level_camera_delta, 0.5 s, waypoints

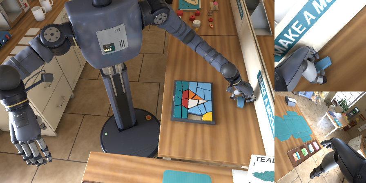R -337 573 298, 0 100 0, 37 0 -93, 96, tips 15 -12 123, 21 106 124, 4 106 125, -13 107 122, -28 104 102. L 476 968 699, 2 100 0, -94 2 34, 26, tips 16 -18 107, 17 -74 108, 6 -43 74, -9 -40 66, -21 -39 59. Base. Camera 978, -7 76 64, 100 9 0

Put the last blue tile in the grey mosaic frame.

R500500500 L499509500500500500491t501495499i501509500m500500500r500500500l500500500 B500500500
